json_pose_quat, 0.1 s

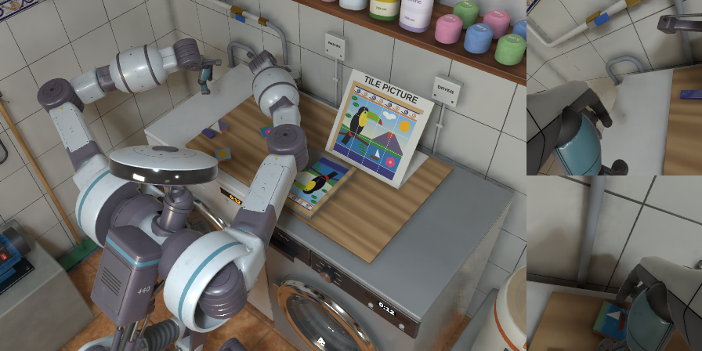R 949 344 35, 7 21 -98, 95 -30 0, 42, tips 21 15 148, 21 101 150, 9 54 92. L 703 502 142, 1 1 -100, -76 -64 -2, 37, tips 23 -18 142, 23 -98 144, 9 -54 93. Base. Camera -248 -791 1314, 46 51 -73, 68 -73 -8
{"right": {"position": [0.949, 0.344, 0.035], "rotation": [0.064, -0.803, -0.586, -0.090], "gripper": 0.042, "thumb": [0.021, 0.015, 0.148], "index": [0.021, 0.101, 0.150], "middle": [0.009, 0.054, 0.092]}, "left": {"position": [0.703, 0.502, 0.142], "rotation": [0.009, -0.907, 0.422, -0.002], "gripper": 0.037, "thumb": [0.023, -0.018, 0.142], "index": [0.023, -0.098, 0.144], "middle": [0.009, -0.054, 0.093]}, "base": [0.000, 0.000, 0.000]}

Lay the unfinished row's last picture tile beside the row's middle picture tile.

{"right": {"position": [0.948, 0.343, 0.027], "rotation": [0.064, -0.803, -0.586, -0.091], "thumb": [0.021, 0.016, 0.148]}, "left": {"position": [0.702, 0.501, 0.143]}}
